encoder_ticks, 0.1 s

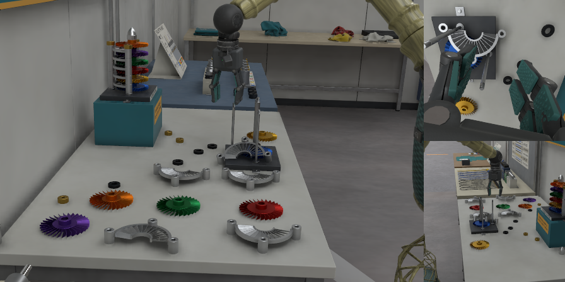R joints 145 32 29 108 -51 -64 145, 701 -244 218, -2 -7 -100, 97 -25 0, 58. Torso joints 564. Base. Camera 637 1351 579, 6 -95 -30, -100 -8 3
3696,2408,2379,3272,1463,1316,3696,58,564,0,0,2048

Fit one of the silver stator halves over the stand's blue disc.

3694,2357,2353,3260,1497,1319,3837,61,565,0,0,2048
